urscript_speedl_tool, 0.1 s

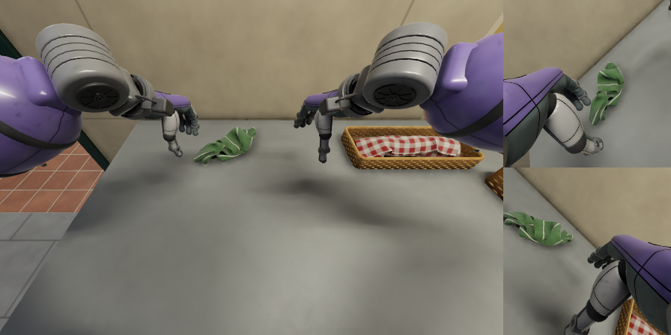R 132 286 337, -1 100 3, -27 -3 96, 96, tips 15 -12 123, 21 105 124, 4 106 126, -12 107 122. L -148 285 332, 1 100 3, -23 3 -97, 55, tips 15 -12 124, 21 -82 125, 4 -82 125, -12 -82 122. Base. Head 0 49. Camera 463, 0 75 66, 100 0 0

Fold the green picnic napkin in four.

speedl(in_tool([0.000, 0.000, 0.000, 0.00, 0.00, 0.00]), a=5) # right
rq_move(0) # right
set_thumb([0.000, 0.000, 0.000]) # right
set_index([0.000, 0.000, 0.000]) # right
set_middle([0.000, 0.000, 0.000]) # right
set_ring([0.000, 0.000, 0.000]) # right
speedl(in_tool([0.000, 0.000, 0.000, 0.00, 0.00, 0.00]), a=5) # left
rq_move(108) # left
set_thumb([0.000, 0.000, 0.000]) # left
set_index([0.000, 0.000, 0.000]) # left
set_middle([0.000, 0.000, 0.000]) # left
set_ring([0.000, 0.000, 0.000]) # left
set_base([0.019, 0.090, 0.00])
set_head([0.00, 0.00])
